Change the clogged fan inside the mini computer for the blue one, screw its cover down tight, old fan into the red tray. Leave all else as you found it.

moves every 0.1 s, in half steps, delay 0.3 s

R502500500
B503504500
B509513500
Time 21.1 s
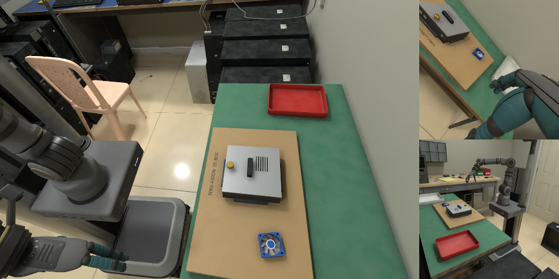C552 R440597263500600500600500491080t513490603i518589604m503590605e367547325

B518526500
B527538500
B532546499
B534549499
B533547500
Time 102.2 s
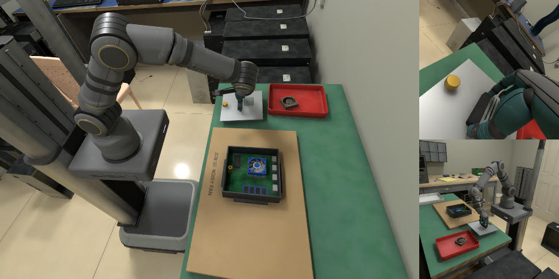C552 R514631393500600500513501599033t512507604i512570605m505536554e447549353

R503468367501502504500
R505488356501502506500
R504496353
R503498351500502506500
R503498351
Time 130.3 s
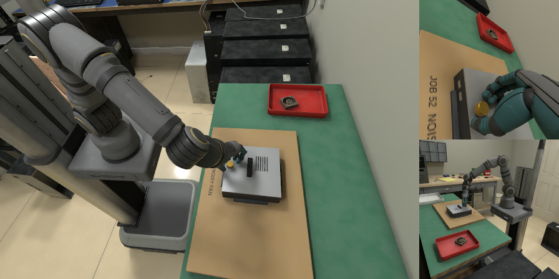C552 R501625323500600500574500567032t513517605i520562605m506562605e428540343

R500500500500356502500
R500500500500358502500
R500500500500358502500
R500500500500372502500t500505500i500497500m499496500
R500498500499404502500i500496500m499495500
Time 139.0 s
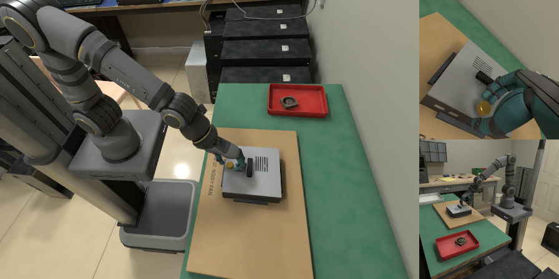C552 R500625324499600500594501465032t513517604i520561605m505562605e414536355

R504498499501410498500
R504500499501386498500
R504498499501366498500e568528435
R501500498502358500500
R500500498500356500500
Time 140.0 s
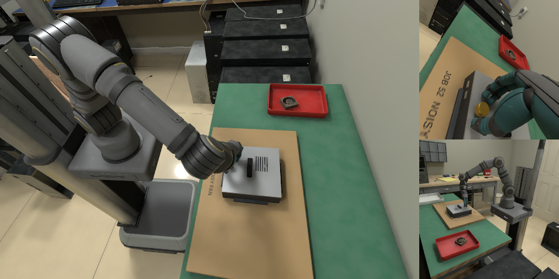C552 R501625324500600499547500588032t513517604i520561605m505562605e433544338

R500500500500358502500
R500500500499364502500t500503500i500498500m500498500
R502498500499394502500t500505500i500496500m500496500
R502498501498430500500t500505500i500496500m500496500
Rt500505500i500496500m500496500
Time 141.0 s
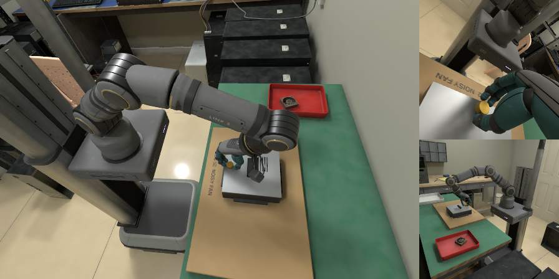C552 R501625323500600500415500552020t513523604i520556605m505556605e452560334

R500500500500524500500i499500500m500495500
R500500500498566500500t500506498i499498499m500498499
R500500500500608500500t501517495i498493498m500494497
R500500498500632500500t503526490i498488496m499490494
R500498498500642500500t504526489i498487495m499489494
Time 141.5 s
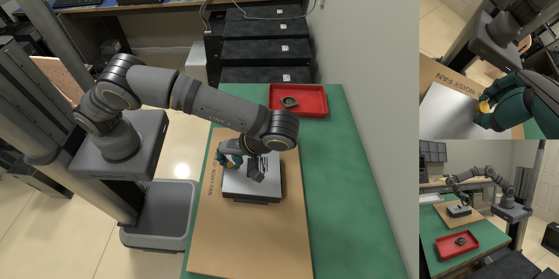C552 R501625324500600500415500553015t513524605i521552605m505552606e452560334

R500498500500644500500m499489494
R500498500500646500500m500489495
R500498500501644498500
R500498500501644498500
R499498502500644500500
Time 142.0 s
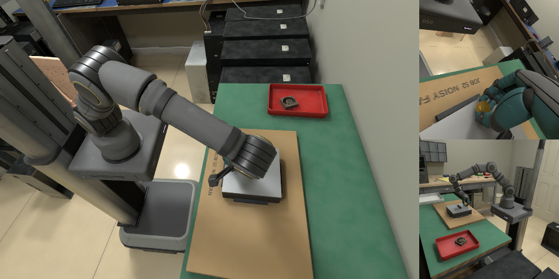C552 R501626323500600499484501599011t511527604i520551605m505550604e443552332

R499498502500644500500
R499498502500644500500
R499498502500634498500
R499498502500614498500
R499498502500596500500
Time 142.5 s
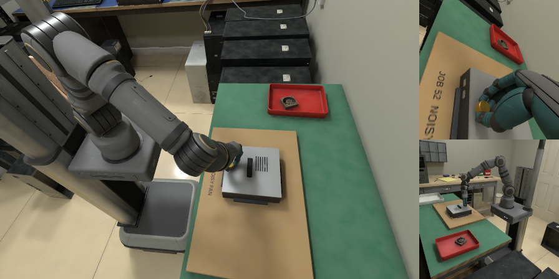C552 R501625323499600500575501566011t511527604i521551605m506550604e427540342

R500500502500584500500
R500498502500574500500t506525490i497487495
R500498502500564498500
R503498503500558498500
R503498503498554499500
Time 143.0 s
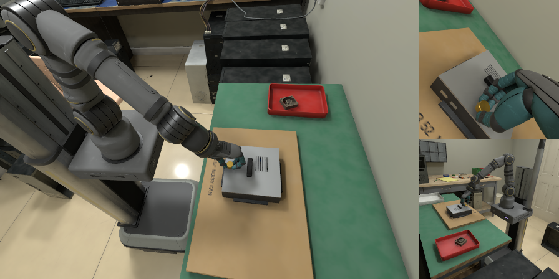C552 R501626323499600500600501491011t511528604i521552605m506550604e416536352

R503498503498554499500
R503500503498566500500
R502498501498582500500
R504498501498598499500
R504498501496616499500
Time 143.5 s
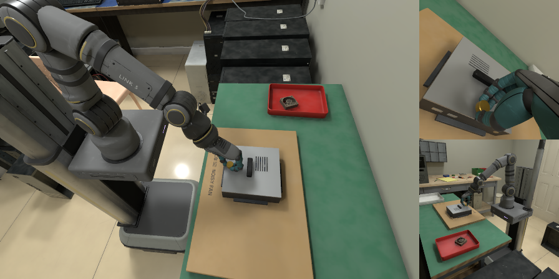C552 R500625323499600501587501451011t512527604i520552605m506550604e414536355

R506498499496630499500
R506498499496638499500
R504498499498642499500
R504498499498642500500
R502498500498644500500
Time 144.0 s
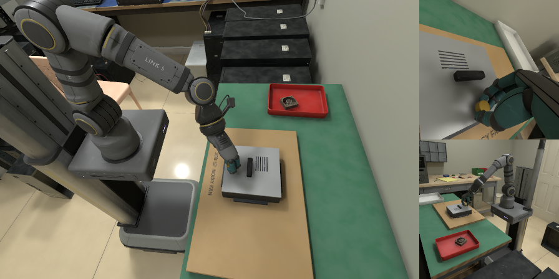C552 R500625323499600501535501406011t512527604i520552605m506550604e422537354

R502498500499644502500
R502498500499644502500
R502498500500644502500
R501498498500638502500t504520492i498489496m499493497
R501498498500606502500t501507498i499496499m500497499
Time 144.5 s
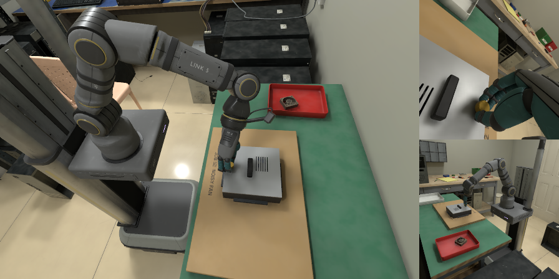C552 R501625324501600500440501420011t512527604i520552605m506550604e443546350

R500498498499568502500t500499500i500501500m500501500
R500498498498534500500t500499500
R500500498500514500500t500499500i500502500m500502500
Rt501498500i500502500m500502500
Rt501494500i500506500m500506500
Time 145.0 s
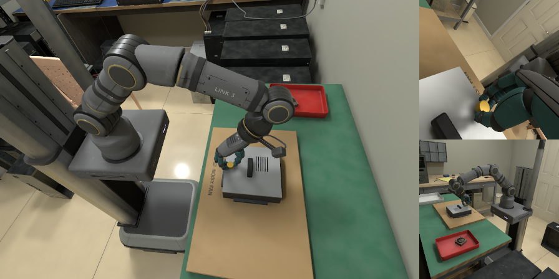C552 R501625324500600500400500492013t512526604i521552605m506551605e454557345

Rt501491500i500508500m500510500
Rt501493500i499506500m500508500
Rt500497500
hold
R500498500500476500500
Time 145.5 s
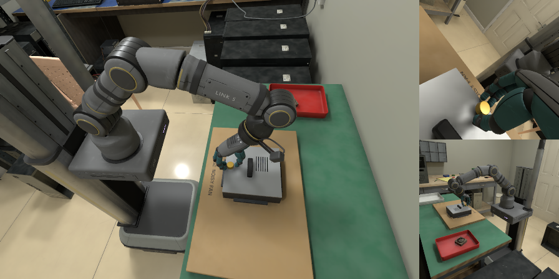C552 R501625323500600500400500498025t513520605i521558605m506557605e454557345

R500498500500434500500
R500498500500392500500
R500500500500368500500e445446528
R500498500500360500500
R500498500500356500500
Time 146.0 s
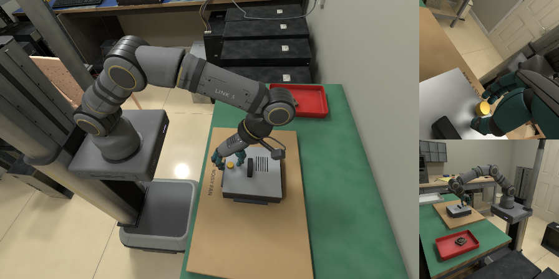C552 R501625323500600500401500487032t513517605i520561605m506562605e453556346

R500498500498356500500
R500498500498356500500
R500498500500356500500
R498498500500358500500
R498500500500360500500
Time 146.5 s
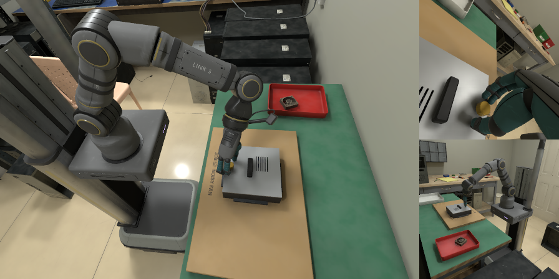C552 R501625323500600500454500411032t513517605i520561605m506562605e440545351

R498500500502364500500
R498500500502376500500
R500498498501400498500
R501498498500424498500
R503498497500438498500
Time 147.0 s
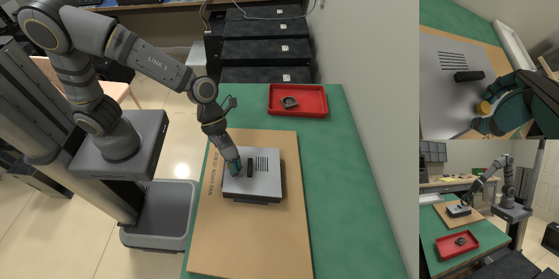C552 R501626324499600500550501414032t513517605i520561605m506562605e420537355

R503498497500444498500
R501498496500444498500
R501498496500442500500
R503498497500438500500
R504498499502434500500
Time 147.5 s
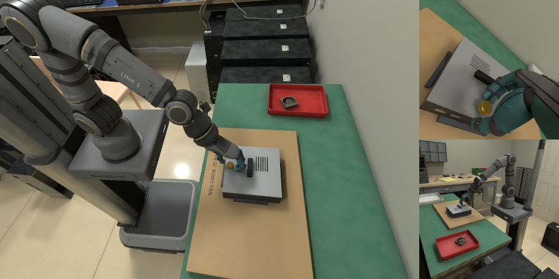C552 R500626324499600500590501456032t513517605i520561605m506562605e414536355

R506498499501432498500
R504498501501416498500
R504498499501392498500
R502498500501372498500
R501500498501360498500
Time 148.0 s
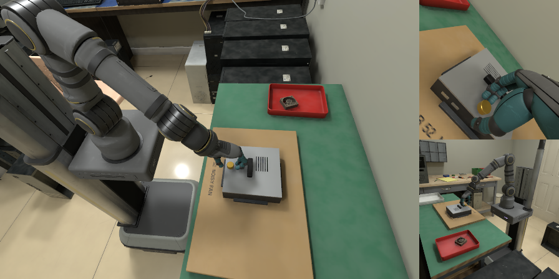C552 R500626323499600500600501497032t513517605i520561605m506562605e417536352

R500500500500358500500
R500502498500356500500
R500502498500356502500
R500502498500356502500
R500500498500358502500
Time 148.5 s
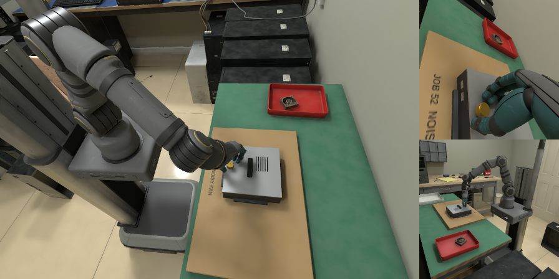C552 R501625324500600500568500573032t513517605i520561605m506562605e429541342

R500500500500358502500
R500500500500358502500
R500500500500358502500t500503500i500499500
R500500500500384502500t500507500i500495500m500496500
R500498500500420500500
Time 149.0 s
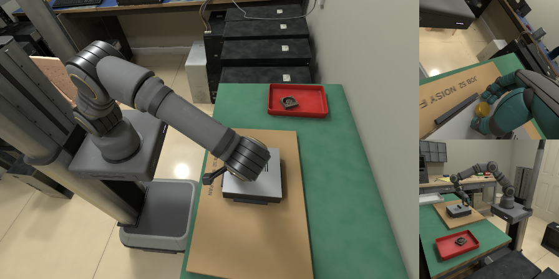C552 R501625323500600500474500597032t513517605i520561605m506562605e445554333

R500498500498458500500t500506500i500495500m500496500
Rt500505500i500495500m500496500
R500500500498494500500t500504500i500495500m500496500
R500500500500498500500t500499500i500495500m500496500
Ri500495500m500496500
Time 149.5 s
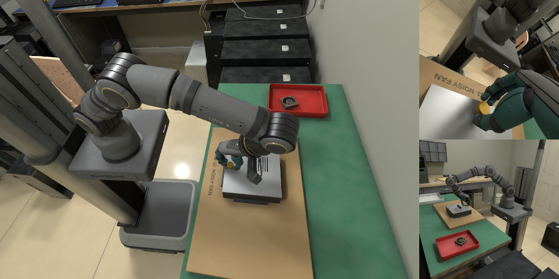C552 R501625323500600500416500554022t513523605i520557605m506558605e453560335

Ri500499500m500496500
R500500500500514500500m500496500
R500500500500552500500i500501499m500495500
R500500500500596500500t500508498i500495499m499498499
R500500498500626500500t501517495i499491497m499494497
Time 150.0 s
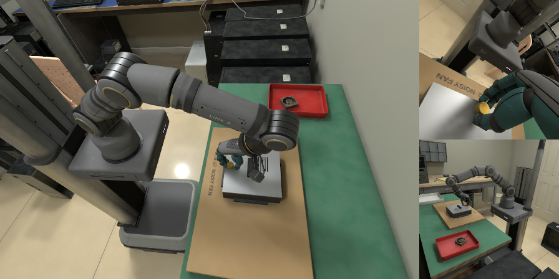C552 R501625323500600500414500552017t513522605i520552606m506552605e453560335

R500498498500638500500t503526491i498487496m499491495
R500498500500642500500t504527489i497487495m499489494
R500498500500644500500
R500498500502644500500t505526489i497487495
R500498500502644500500t506526489
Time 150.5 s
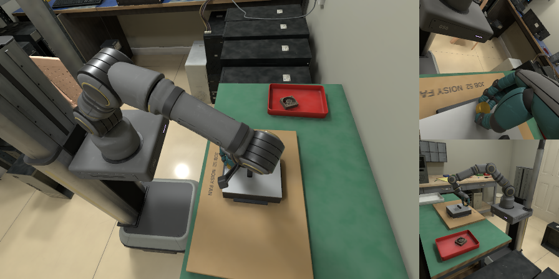C552 R501626323500600499468501595011t511525604i520549605m505550604e447556333

R500498500501644498500
R500498500500644500500
R500498500500644500500
R498498500500638500500
R498498500500622498500
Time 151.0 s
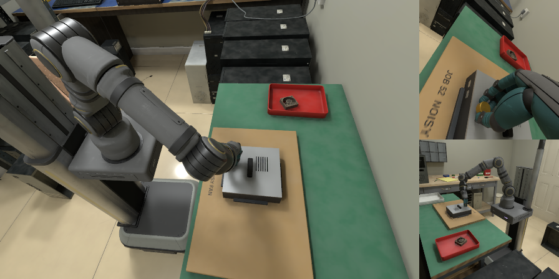C552 R501626323500600500562500578011t512526604i519550605m504549604e432543339

R498498500498606499500i498485494
R498498500498594500500
R498498500500580500500
R499498502500568498500t504524490i498484493m501489495
R500498502500558498500
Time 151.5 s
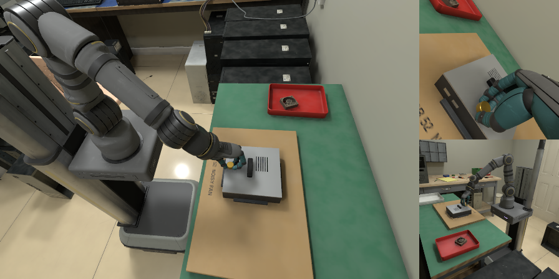C552 R501626323499600500600501502011t512527604i519551605m504550604e418537351

R501498504500556498500
R500498502500556498500
R500498502500564500500
R502498501498578500500
R502498500498590500500t507523491i495485494
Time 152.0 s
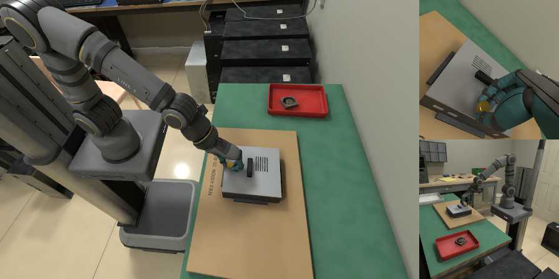C552 R501626323499600501590501456010t510527604i522550605m505550604e415536355

R502498500496608499500
R502498500496622499500
R504498499496636499500t507524490i496484493
R502498500498640499500
R502498501498628500500
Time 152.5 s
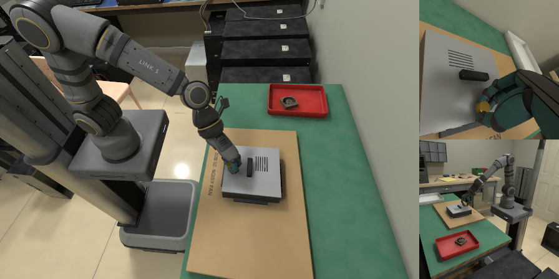C552 R501626323499600501550501413010t511527604i521550605m505550604e418536355

R502498501498610500500
R502498500498594500500t509525489i494485493
R502498500498582500500
R502498500500576500500
R502498500500572500500
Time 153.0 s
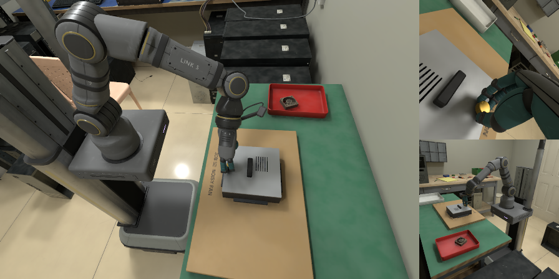C552 R501626323500600500465500406009t510527604i523548605m505549604e436542352

R502498500500572500500
R502498500500572500500
R502498500500572500500
R500498498500572500500
R500498498500572500500
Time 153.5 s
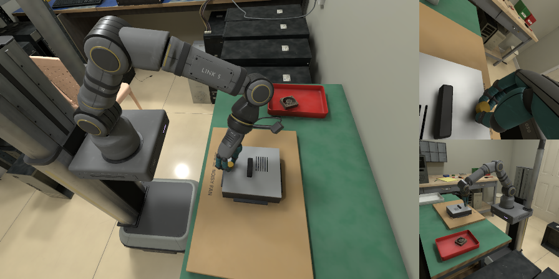C552 R501626323500600500422500437011t511526604i520550605m505550604e446549350

R501498498500570500500t510522491i498485494m500492496
R501498498500560500500t505509498i499494498m500496499e518524475
R501498498500544500500t502500500i500501500m499500500
R501498498502528500500t502498500i499502500m499500500
Rt503498500i500503500m499501499
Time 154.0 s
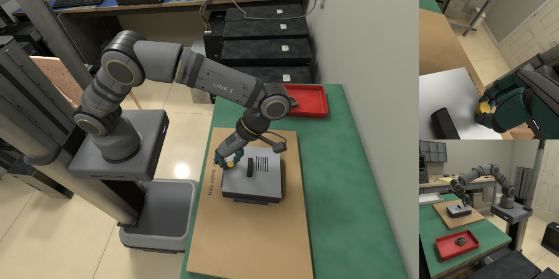C552 R501626324500600499402500482011t508527604i520550605m506550605e453555347

Rt502498500i500502500m500501499
Rt501496500i500504500m500503499
Rt502492500i500509500m501510500
Rt502494500i500508500
Rm500506501
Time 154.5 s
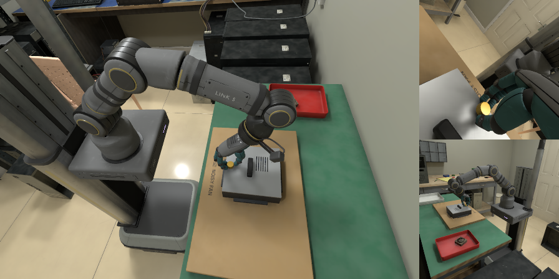C552 R501626323500600500400500498017t509523604i519553605m505553605e454557344

Rt502499500
R498488500500488500500t501496500i501504500m500503500
R496462501500462500500t501491501i501509500m500509500
R488436503500430500500t501486501i500514500m500514500
R477416508500400500500t501483500i500517500m500517500
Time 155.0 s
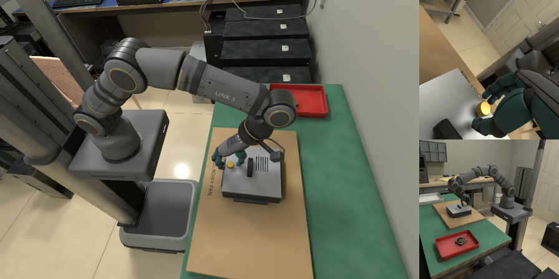C552 R501626323500600500400500498032t512517604i519562605m505562605e454558344

R464410511500380500500t500482499i500518499m500518500
R454408516498368500500t500485498m500515499
R451412517498370500500i500508499m500509500
R453420516499380502500t500495499i500504499
R462434514499402502500
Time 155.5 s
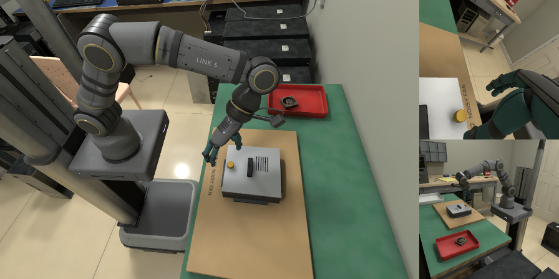C552 R497612325501600501417501444074t513497604i520584605m505583606e444548350

R477458506499438502500
R490480502
hold
hold
R500500500500500500500
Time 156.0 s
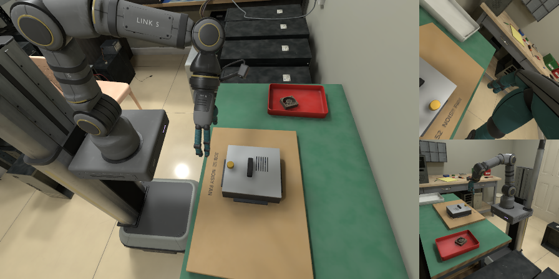C552 R489598328500600500474500403080t512489603i520587605m505589606e418536357

hold
hold
hold
hold
hold
hold
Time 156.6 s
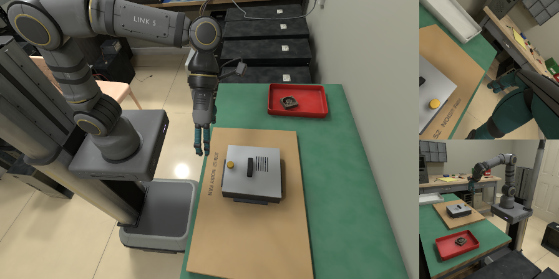C552 R489598328500600500476500403080t513489603i520586605m505589606e416536357

hold
hold
hold
hold
hold
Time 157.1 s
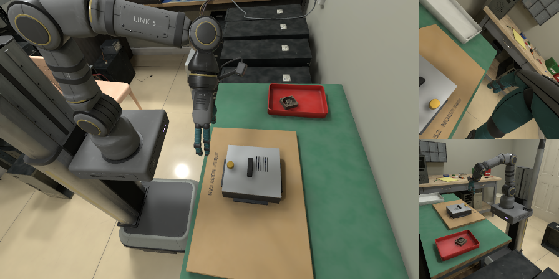C552 R489598328500600500476500403080t513489603i520586605m505589606e416536357

hold
hold
hold
hold
hold
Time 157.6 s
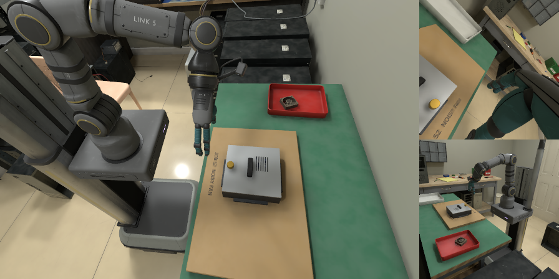C552 R489598328500600500476500403080t513489603i520586605m505589606e416536357

done
